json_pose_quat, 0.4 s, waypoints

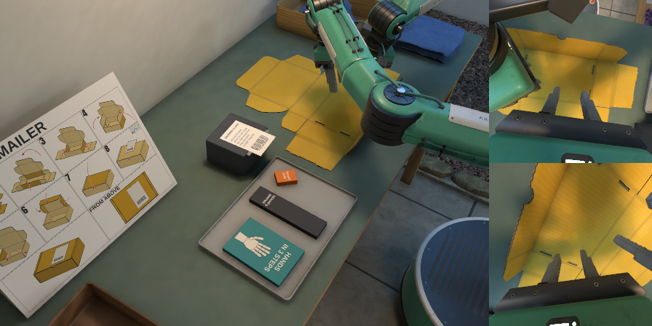R 638 3 55, 13 1 -99, 76 64 10, 39. L 667 101 102, -34 -1 -94, 1 100 -1, 41. Base. Camera 335 1044 838, 37 -56 -74, -82 -57 1
{"right": {"position": [0.638, 0.003, 0.055], "rotation": [0.058, 0.421, 0.905, 0.031], "gripper": 0.039}, "left": {"position": [0.667, 0.101, 0.102], "rotation": [0.171, -0.007, -0.985, 0.004], "gripper": 0.041}, "base": [0.000, 0.000, 0.000]}

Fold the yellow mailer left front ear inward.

{"right": {"position": [0.646, 0.004, 0.042], "rotation": [0.067, 0.168, 0.983, 0.014], "gripper": 0.060}, "left": {"position": [0.604, 0.167, 0.104], "rotation": [0.096, -0.002, -0.995, 0.027], "gripper": 0.047}}
